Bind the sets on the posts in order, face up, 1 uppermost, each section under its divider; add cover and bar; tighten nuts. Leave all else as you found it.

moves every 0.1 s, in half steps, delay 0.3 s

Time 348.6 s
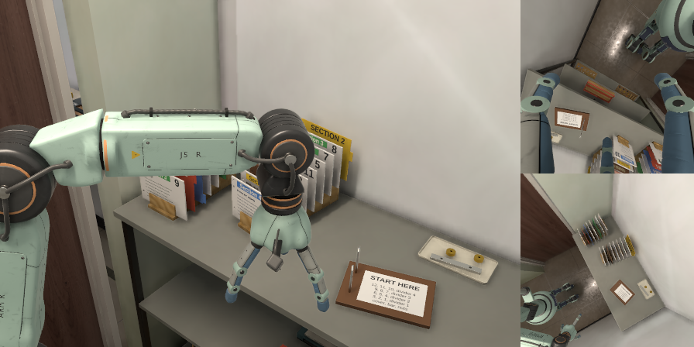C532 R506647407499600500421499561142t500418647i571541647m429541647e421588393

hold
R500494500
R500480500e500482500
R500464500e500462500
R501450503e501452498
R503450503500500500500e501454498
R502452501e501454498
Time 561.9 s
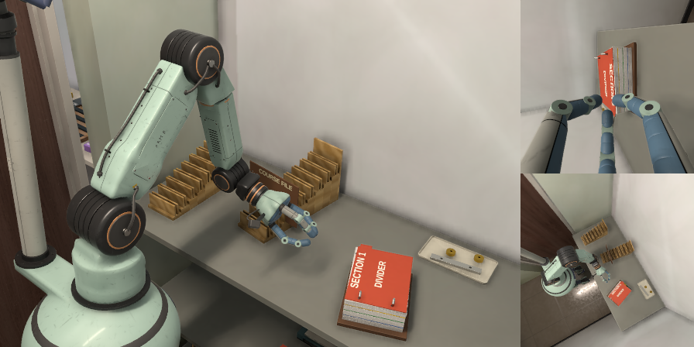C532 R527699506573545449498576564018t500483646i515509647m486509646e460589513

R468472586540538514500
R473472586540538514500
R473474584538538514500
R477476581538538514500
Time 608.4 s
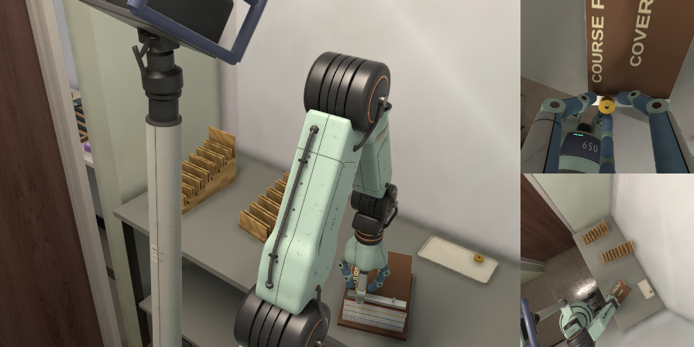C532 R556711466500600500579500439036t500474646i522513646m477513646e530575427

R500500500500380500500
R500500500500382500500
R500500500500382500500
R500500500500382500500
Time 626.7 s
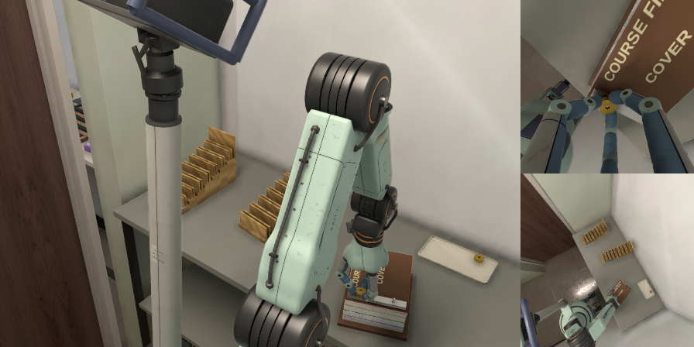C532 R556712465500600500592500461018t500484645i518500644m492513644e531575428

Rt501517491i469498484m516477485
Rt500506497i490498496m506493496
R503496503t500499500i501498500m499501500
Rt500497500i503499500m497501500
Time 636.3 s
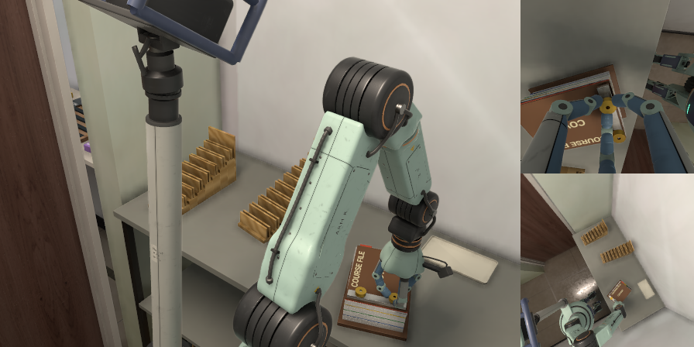C532 R574710460500600500404499473018t500484645i516507645m485509645e538577426

R501498498502620501500t500516491i476491486m521485486
R503498499502618501500
R503498499500618500500
R503498499500618500500i475492486m520485487
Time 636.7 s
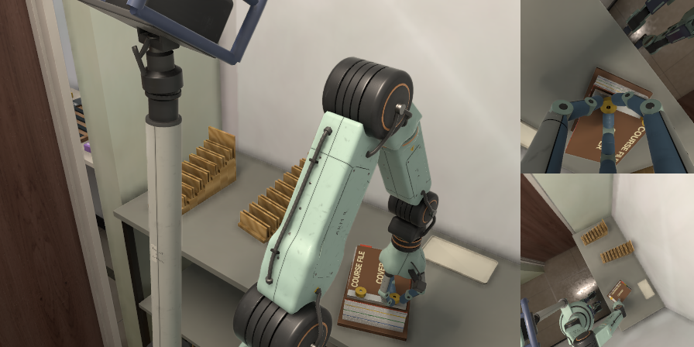C532 R574710460500600500413500549018t500485645i516506645m486510645e538577426

R502498501500620500500
R503498499500620500500
R503498499500620500500
R503498499500618500500t500516492i475493486m519486487
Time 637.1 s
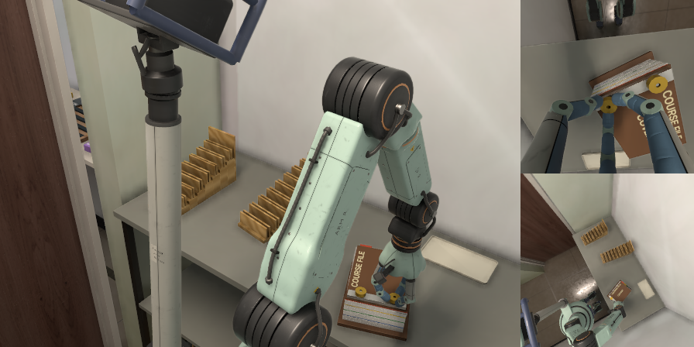C532 R574710460500600500484500599018t500485645i517507646m486510645e538577426

R502498501500618500500
R502498501500616500500
R503498499502618501500i476494487m518487488
R503498499502618501500
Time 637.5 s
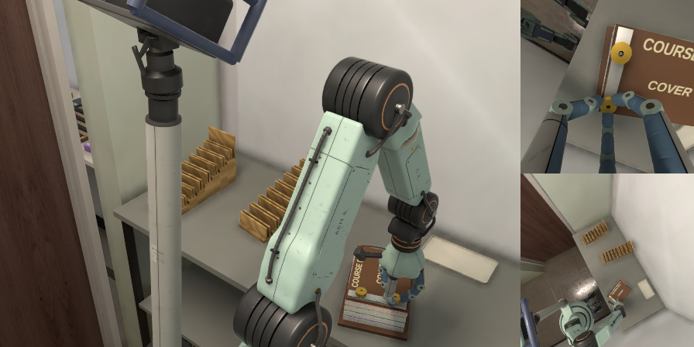C532 R574710460500600500575500566018t500484646i516507646m486509645e538577426

R503498499500618500500t500515492i478494488m517488489
R501498498500620500500i479493489m518490490
R501498498500620500500i482491489m519493490
R501498498500618500500m519494490
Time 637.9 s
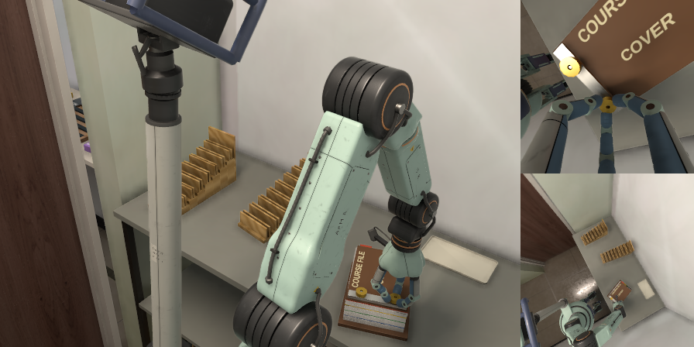C532 R574710460499600500599501483018t500484646i514510646m484506645e538577426

R501498498500618500500i483490490m519495490
R501498498500618500500
R501498498500620500500
R499498497500620500500i483490490m520494490
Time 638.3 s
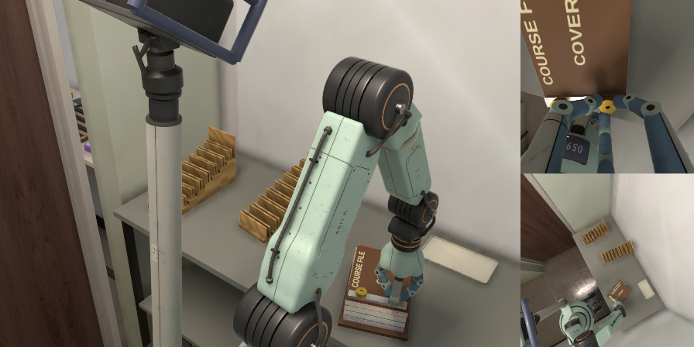C532 R574710460500600500557500418018t500484646i514510645m483505645e538577426

R499498497500610500500t500511495i487492493m515495493
R499498497500568500500t500504498i495497498m505498498
R499498497500524500500t500499500i500501500m499500500
Rt500497500i502503500m497501500
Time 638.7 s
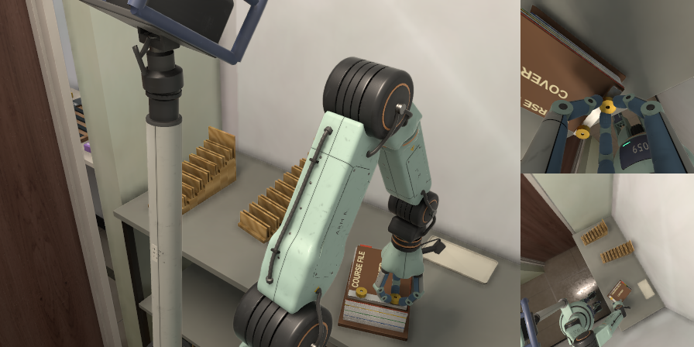C532 R574710460500600500471500404018t500484646i514510646m484506645e538577426

Rt500496500i504504500m496502500
R500500500t500493500i506504500m494505500
Rm497504501
Rt500497500i503501501m498503501
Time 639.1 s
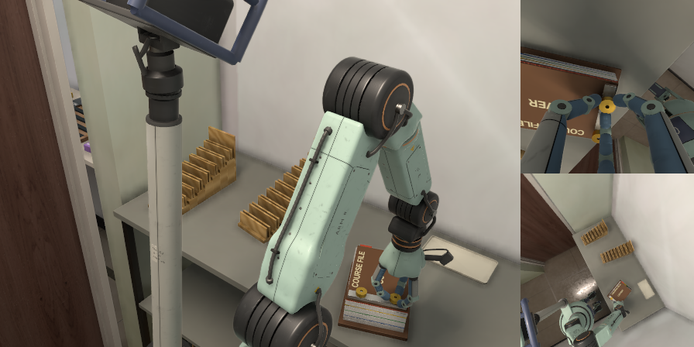C532 R574710460500600500443500418024t500480647i516511646m481507646e538577426

Rm500502501
Rm500501500
Rm500501500
hold
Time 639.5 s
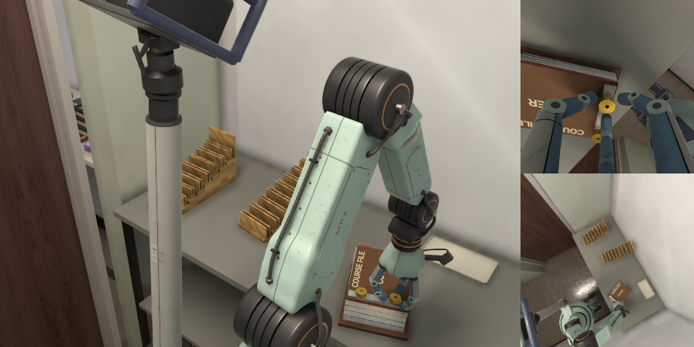C532 R574710460500600500444500417036t500474647i522514647m477512647e538577426

hold
R500500500500474500500i501499500
R500500500500450500500
R500502500500442500500
R500502500500438500500
R500500500500416500500
R500500500500394500500
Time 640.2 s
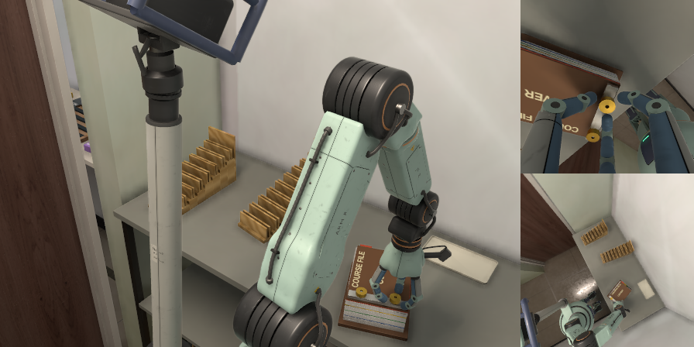C532 R574710460500600500465500406036t500474647i523513647m477513647e538577426

R500500500500384500500
R500500500500382500500
R500500500500382500500
R500500500500380500500
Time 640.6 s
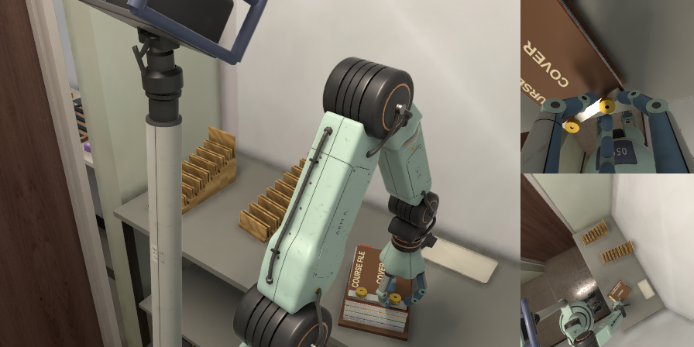C532 R574711460500600500532500405036t500474647i523513647m478513647e538577426

R500500500498380499500
R500500500498382499500
R500500500500382500500
R500500500500380500500
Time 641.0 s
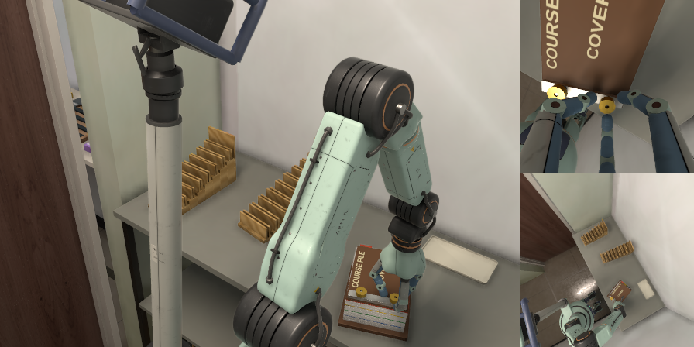C532 R574710460500600500594500467036t500474647i523513647m478513647e538577426

R500500500500380500500
R500500500500382500500
R500500500500384500500
R500500500498382499500
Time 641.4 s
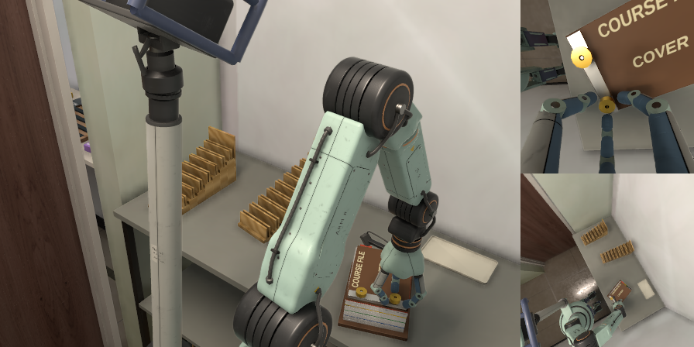C532 R574710460500600500590500543036t500474647i523513647m478513647e538577426

R500500500498380499500
R500500500500382500500
R500500500500382500500
R500500500500382500500
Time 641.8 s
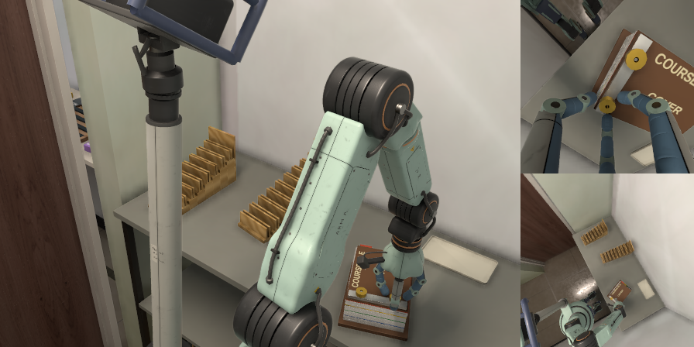C532 R574710460500600500522500598036t500474647i523513647m478513647e538577426

R500500500498382499500
R500500500498380499500
R500500500500380500500
R500500500500382500500i499500500m501500500
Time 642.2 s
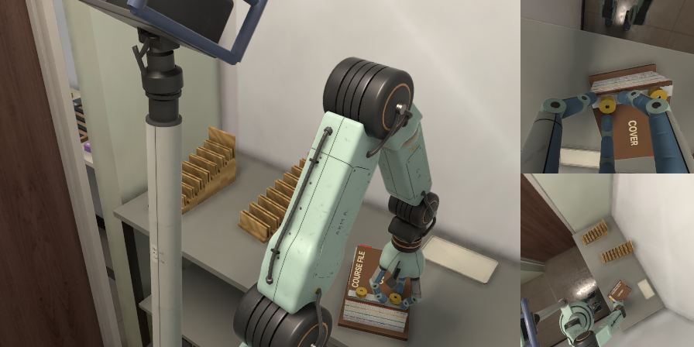C532 R574710460500600500438500579036t500474647i523513647m478513647e538577426

R500500500500382500500t500506498i491495497m508495497
R500500500500390500500t500505500i495498500m504498500
R500500500500432500500i496498500m504498500
Rt500503501i497499501m502499501
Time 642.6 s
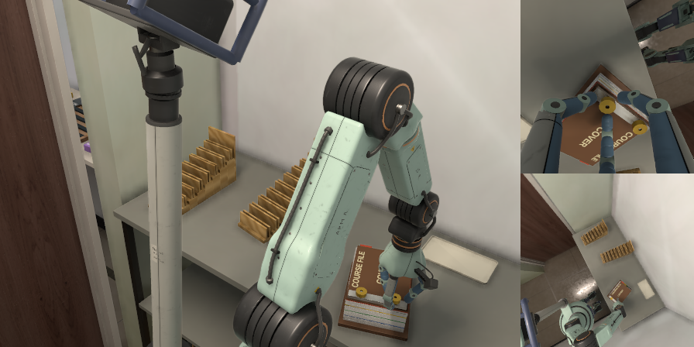C532 R574711460500600500400500500036t500474647i523513647m478513647e538577426

Ri499499500
Rt500510495i487492493m513493493
Rt500518490i476486484m524486485
R502500501t500519489i475486482m524486483
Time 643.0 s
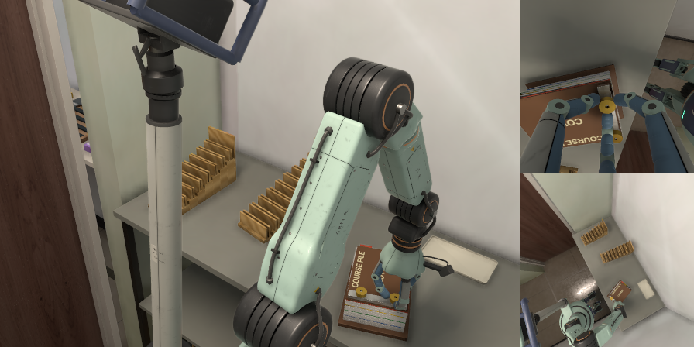C532 R574711460499600500414499449024t500480647i517510647m483510646e538577426

Rt500520488i473484480m526484481
Rt500522487i472483479m527483479
Rt500523486i471482477m529482477
Rt500524486i470481476m529481476
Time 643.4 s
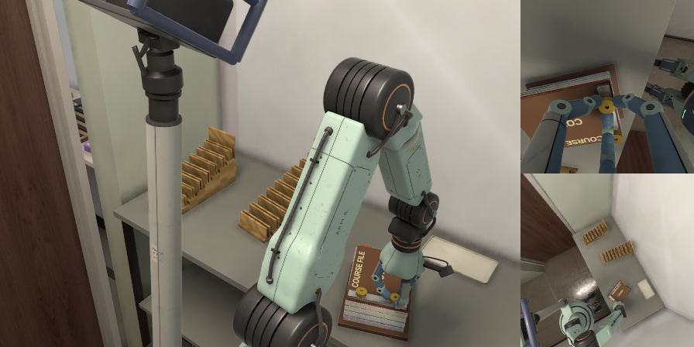C532 R574711460499600500414499450017t500483645i514509645m486509645e538577426

R502498501501508498500
R502498501501550498500
R502498501500594500500
R502498501500614500500
R502498501500620500500
R502498501502620501500
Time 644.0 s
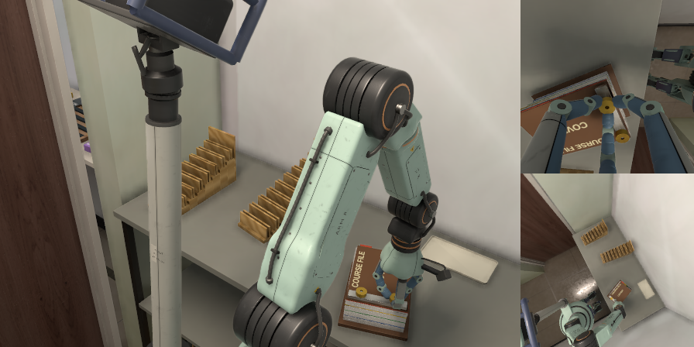C532 R574711460500600500401500483017t500484645i514509645m486510645e538577426

R502498501502618501500
R502498501500620500500
R502498501500620500500
R500498500500620500500t500523486m528480477
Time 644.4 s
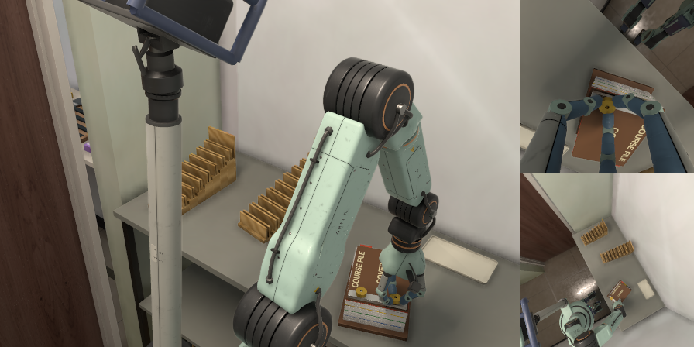C532 R574711460500600500418500558017t500484645i514509645m486510645e538577426

R501498498500620500500
R501498498500620500500
R500498500502618501500
R500498500502618501500
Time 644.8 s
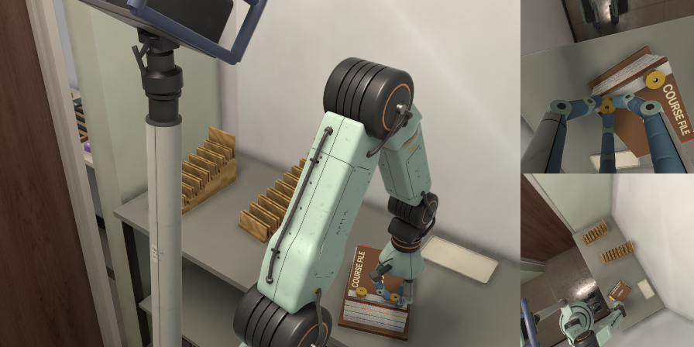C532 R574711460500600500495500600017t500483645i514508645m486509645e538577426

R501498498500618500500
R501498498500618500500
R500498500500620500500
R500498500500620500500
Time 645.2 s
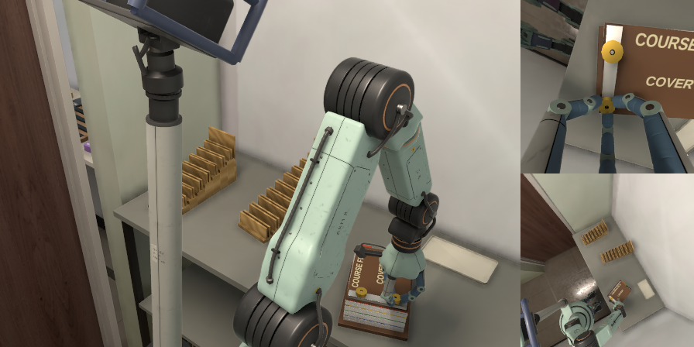C532 R574711460500600500575500566017t500483645i514508645m486509645e538577426

R500498500500618500500
R500498500502618501500
R500498500502620501500
R500498500500618500500
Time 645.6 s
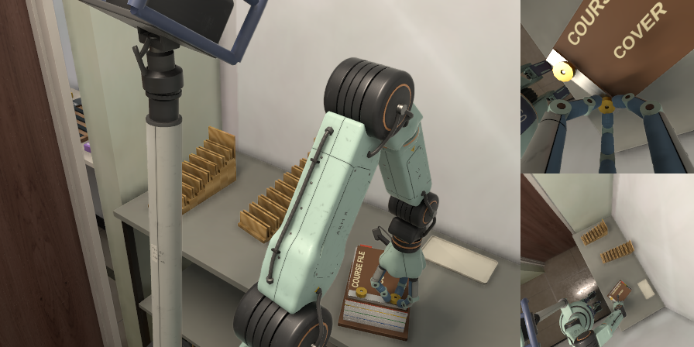C532 R574711460500600500598500483017t500483645i514508645m486509645e538577426

R500498500500618500500i471481476m528480477
R500498500500618500500
R499498502500618500500
R499498502500620500500
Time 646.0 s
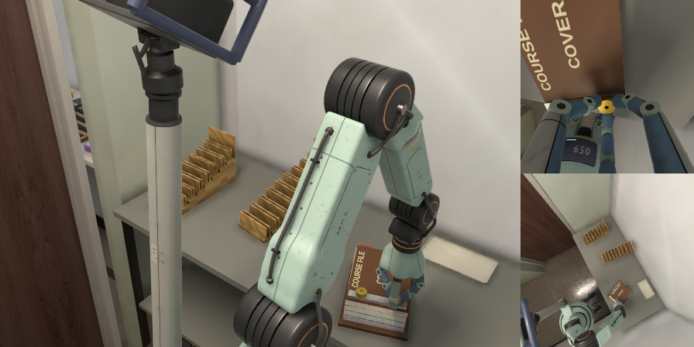C532 R574711460499600500547500412017t500483645i514508645m486509645e538577426

R502498501500612500500t500519490i477484484m522484484
R501498503500568500500t500507497i491494496m508494496
R501498503500524500500t500499500i501500500m499500500
R502498501t500497500i502501500m498501500
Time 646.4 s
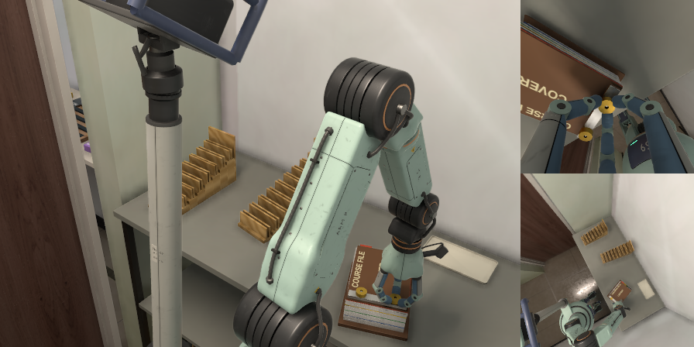C532 R574711460500600500461500408017t500483645i514508645m486508645e538577426

Rt500495499i503502499m497501499
Rt500496499
Rt500498500m498500499
Rm499500500
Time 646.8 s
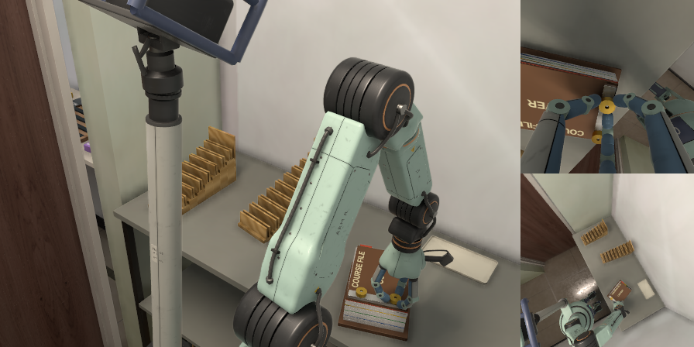C532 R574711460500600500443500418024t500480645i516510646m483511646e538577426

hold
Rt500499501i503501501m498501501
Rt500498501i504502501m497502501
Rt500497501
Rm498501501
R500500500500492500500
R500500500500450500500i501500501
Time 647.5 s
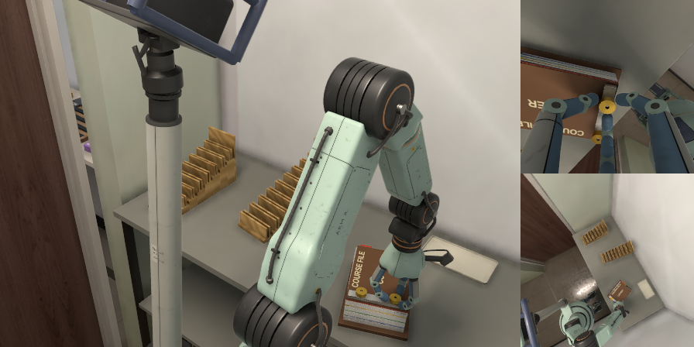C532 R574711460500600500443500418031t500477646i520512646m480512646e538577426

R500500500500404500500
R500500500500384500500
R500500500500382500500
R500500500501384498500
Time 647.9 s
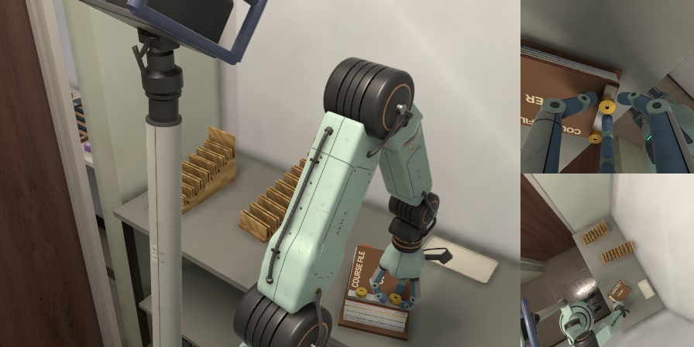C532 R574711460500600500466500406035t500475646i522513647m478513646e538577426

R500500500501382498500
R500500500498382499500
R500500500498380499500
R500500500500382500500
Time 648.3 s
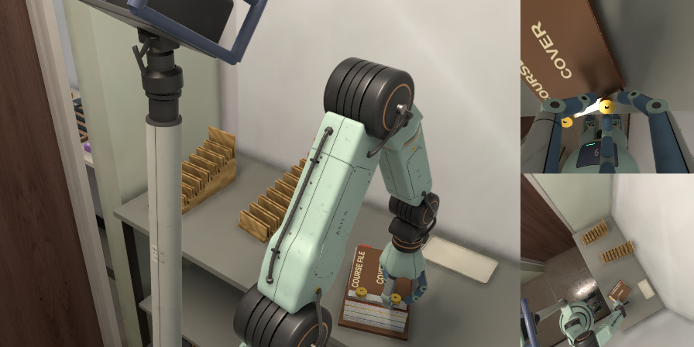C532 R574711460500600500552500415036t500474646i522513647m478513646e538577426

R500500500500382500500
R500500500500382500500
R500500500500382500500
R500500500498382499500
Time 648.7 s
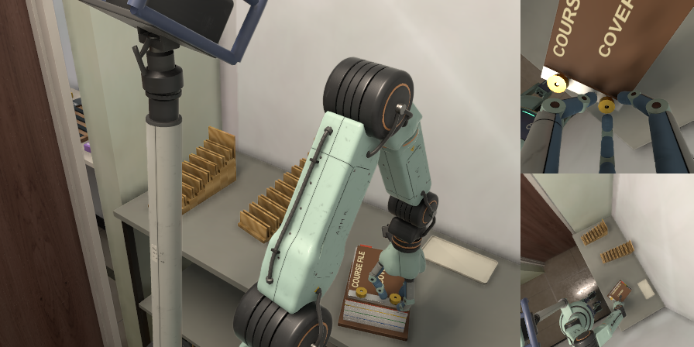C532 R574711460500600500597500478036t500474646i522513647m478513646e538577426

R500500500498382499500
R500500500500382500500
R500500500500382500500
R500500500498382499500
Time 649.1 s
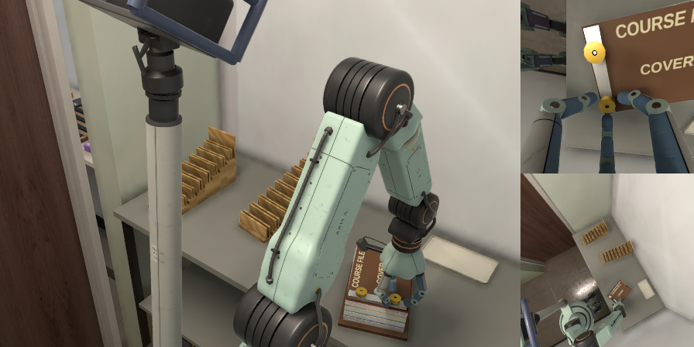C532 R574711460500600500571500571036t500474646i522513647m478513646e538577426

R500500500498382499500
R500500500500382500500
R500500500500382500500
R500500500498382499500
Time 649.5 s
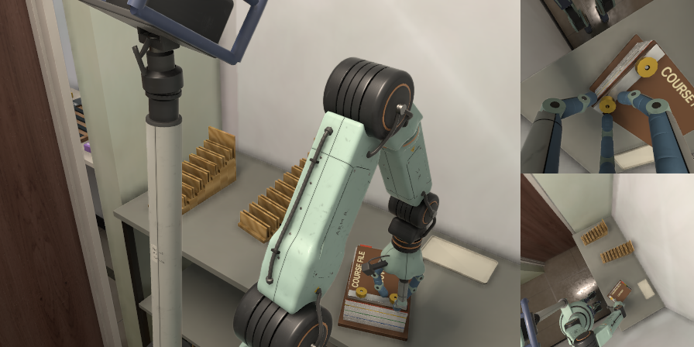C532 R574711460500600500489500599036t500474646i522513647m478513646e538577426

R500500500498382499500
R500500500500382500500
R500500500500380500500i499499500
R500500500500382500500t500506498i490494496m509495496
